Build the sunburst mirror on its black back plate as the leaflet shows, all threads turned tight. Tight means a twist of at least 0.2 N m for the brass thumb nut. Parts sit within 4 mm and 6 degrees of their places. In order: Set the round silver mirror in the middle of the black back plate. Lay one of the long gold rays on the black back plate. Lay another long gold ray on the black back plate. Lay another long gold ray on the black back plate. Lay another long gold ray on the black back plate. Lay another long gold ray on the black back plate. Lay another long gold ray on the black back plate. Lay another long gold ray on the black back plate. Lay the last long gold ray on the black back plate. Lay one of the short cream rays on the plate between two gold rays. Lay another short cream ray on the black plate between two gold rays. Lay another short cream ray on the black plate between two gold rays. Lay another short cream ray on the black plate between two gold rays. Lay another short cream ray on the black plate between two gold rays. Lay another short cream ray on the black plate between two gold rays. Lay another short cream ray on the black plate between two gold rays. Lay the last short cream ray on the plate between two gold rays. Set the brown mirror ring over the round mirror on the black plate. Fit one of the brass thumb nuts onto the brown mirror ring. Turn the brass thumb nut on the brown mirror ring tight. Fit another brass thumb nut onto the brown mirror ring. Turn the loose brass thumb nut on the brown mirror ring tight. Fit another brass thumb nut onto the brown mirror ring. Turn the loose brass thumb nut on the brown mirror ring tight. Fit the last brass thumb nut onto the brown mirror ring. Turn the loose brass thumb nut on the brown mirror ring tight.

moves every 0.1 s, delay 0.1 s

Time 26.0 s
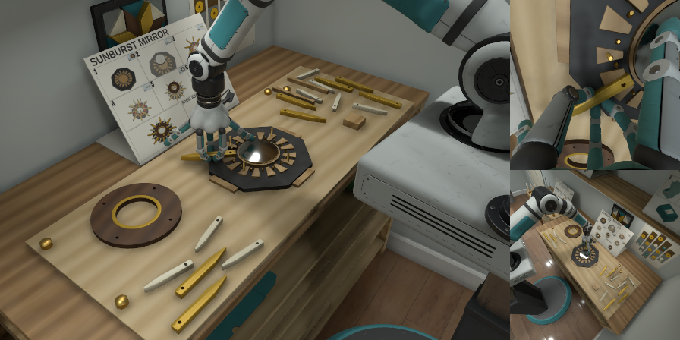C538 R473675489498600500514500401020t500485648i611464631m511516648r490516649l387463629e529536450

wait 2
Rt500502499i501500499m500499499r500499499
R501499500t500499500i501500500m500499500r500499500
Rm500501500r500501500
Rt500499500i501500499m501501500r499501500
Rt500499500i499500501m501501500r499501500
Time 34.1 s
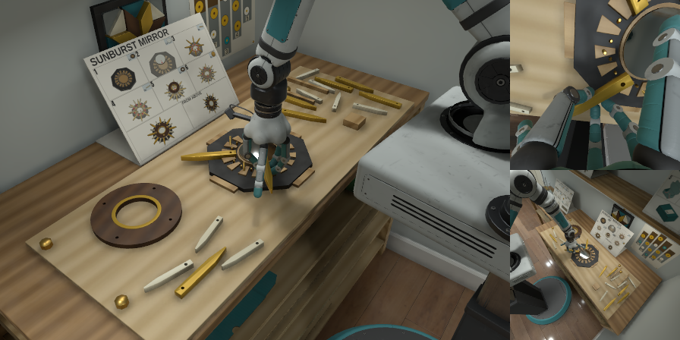C538 R508666463500600500599500513020t500485649i613463629m511516648r489516649l387463629e543510439

hold
R501506500500500502500
R501512500499500503500
R502514500499500502500
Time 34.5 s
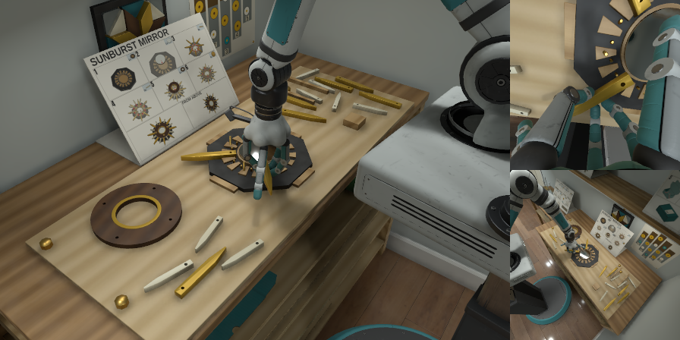C538 R508668462499600500599502513020t500485649i613463629m511516648r489516649l387463629e542511439

R501512500
R501509500500500501500
R501506500
R502505500
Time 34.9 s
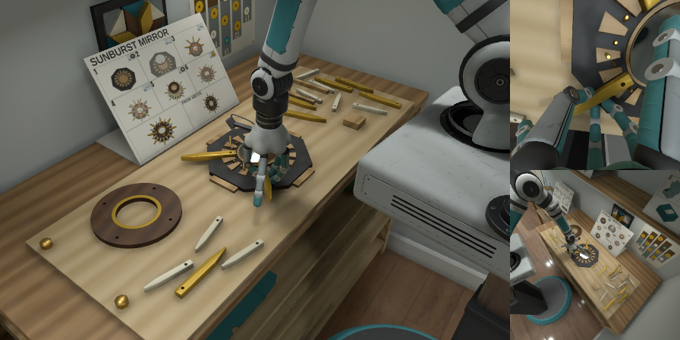C538 R508673462497600499599503513020t500485649i613463629m511516648r489516649l387463629e540515442

R502504500
R501504500
R501503500
hold
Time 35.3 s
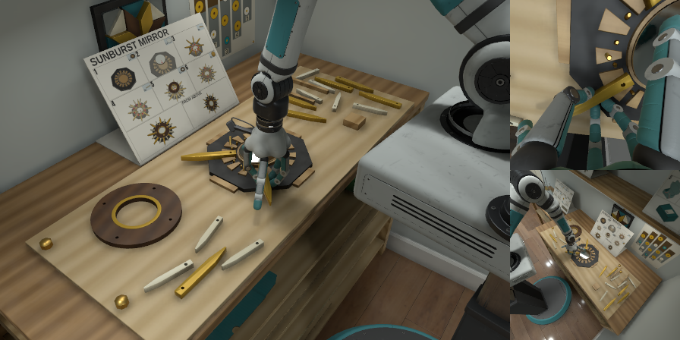C538 R508675462497600499599503513020t500485649i613463629m511516648r489516649l387463629e539517443

hold
Rt500505498r501498499
Rt500502500m500499500r500499500
Rt500499500m500501500r499500500
Rr499501500
Rt500499500m501501500
